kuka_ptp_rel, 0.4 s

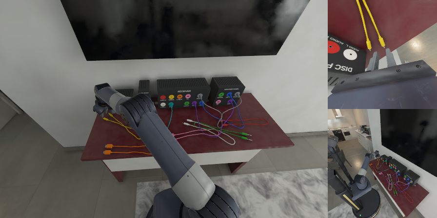R joints -37 69 33 10 58 -27, 620 470 56, 19 33 -93, -87 50 0, 23. Torso joints 403. Base. Head -6 46. Camera 22 147 676, 69 -7 -72, -10 -100 0

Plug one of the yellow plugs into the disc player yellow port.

PTP_REL {A1 -0.11, A2 -0.17, A3 2.91, A4 0.56, A5 -2.57, A6 -1.81}
